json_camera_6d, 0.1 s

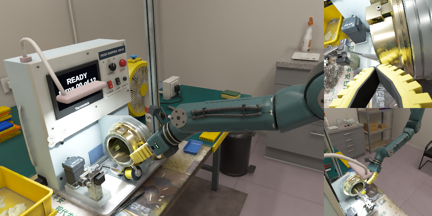R -78 143 752, -72 51 47, 39 -27 88, 0. Camera 1336, -4 -91 -40
{"arm": {"position": [-0.078, 0.143, 0.752], "rotation": [-0.578, -0.816, 0.003, 0.385, -0.270, 0.883], "gripper": 0.000}}

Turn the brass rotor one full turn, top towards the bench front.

{"arm": {"position": [-0.083, 0.158, 0.761], "rotation": [-0.498, -0.864, -0.078, 0.372, -0.294, 0.880], "gripper": 0.000}}
